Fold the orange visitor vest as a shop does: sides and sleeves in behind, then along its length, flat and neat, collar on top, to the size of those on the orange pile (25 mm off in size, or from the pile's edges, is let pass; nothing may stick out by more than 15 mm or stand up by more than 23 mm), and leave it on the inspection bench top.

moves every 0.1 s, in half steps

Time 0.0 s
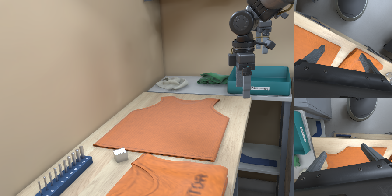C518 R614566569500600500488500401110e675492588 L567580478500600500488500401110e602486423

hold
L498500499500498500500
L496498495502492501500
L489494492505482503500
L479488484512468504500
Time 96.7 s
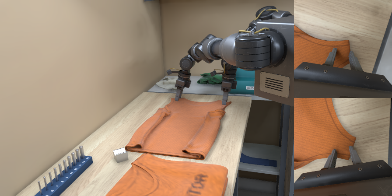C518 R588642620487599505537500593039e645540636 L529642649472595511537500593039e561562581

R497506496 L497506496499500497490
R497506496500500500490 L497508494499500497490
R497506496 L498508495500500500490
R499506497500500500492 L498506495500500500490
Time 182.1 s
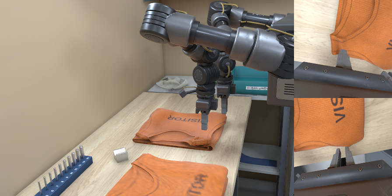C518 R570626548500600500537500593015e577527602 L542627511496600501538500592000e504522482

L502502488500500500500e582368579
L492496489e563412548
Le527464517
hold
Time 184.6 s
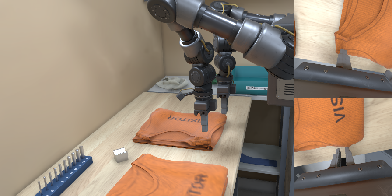C518 R570626548500600500537500593015e577527602 L542627507504600498538500593000e511507485

L503514486497500489500e476530469
L504512488496500491500e479528472
L504512493e483528482
L502516496e484530491
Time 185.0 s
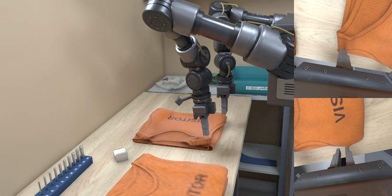C518 R570626548500600500537500593015e577527602 L542629505510599496537500593000e507513480

L501520498e484534496
L501524498500500500500e484538496
L501530498e481548492
L502532496e481554490
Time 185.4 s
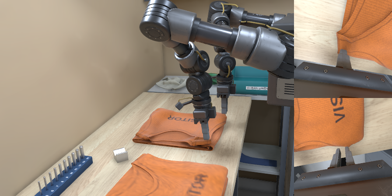C518 R570626549500600500537500593015e577527602 L542634505510599496537500593000e504520479

L504530497e482552490
L502528496e486546492
L501524498e489538494
L500518500e493532496
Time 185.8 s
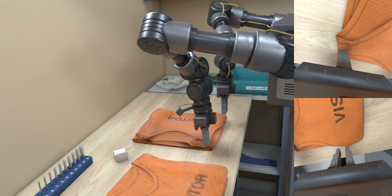C518 R570625549500600500537500593015e577527602 L543639504510599496537500593000e501529477

L501512498e494522494
hold
hold
hold
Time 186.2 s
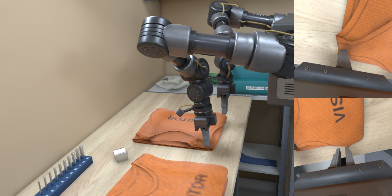C518 R570626549500600500537500593015e577527602 L543640504510599496538500593000e500531476

hold
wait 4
L501498498
L501486498e498498487
L501476498e497498480
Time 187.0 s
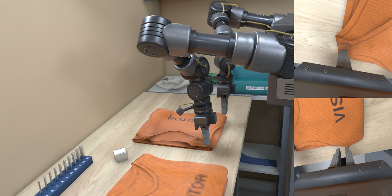C518 R570626549500600500537500593015e577527602 L543638504510599496537500593000e500530476

L500468500e497498476
L500462504e498492478
L500460509
L498462520
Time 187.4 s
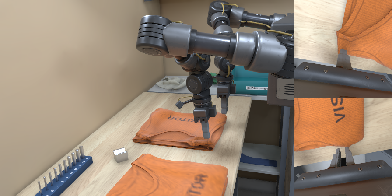C518 R570625548500600500537500593015e577527602 L543631505510599496537500593000e500529471

L494468528
L491476534
L489482533
L488488530
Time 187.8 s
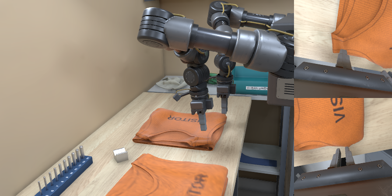C518 R570625549500600500537500593015e577527602 L541626511510599496537500593000e501524474

L489492524
L494496515
hold
hold
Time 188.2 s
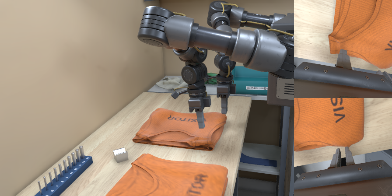C518 R570625549500600500537500593015e577527602 L540625514510599496537500593000e502523475

hold
R506502501498500495485
R513504500495500488500
R520506502493500483500
R524508502493500480500
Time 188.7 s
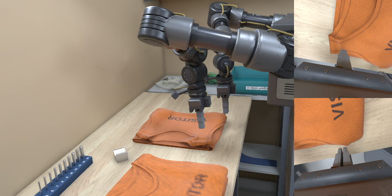C518 R572626549506600497537500593000e577529604 L540625514510599496537500593000e502523475

R526508503491500479500
R526508503491500479500
R522506501492500482500
R518506501495500484500
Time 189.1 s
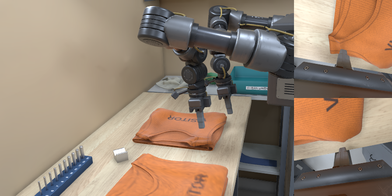C518 R577628549520598492537501593000e578533608 L540625514510599496537500593000e502523475

R512508499
R506510501
R503512499
R500514500498500499500
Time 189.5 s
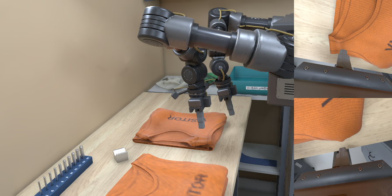C518 R579629549524597491537500593000e578535609 L540625514510599496537500593000e502523475

R500516500
R500518500
R500518500
R500518500
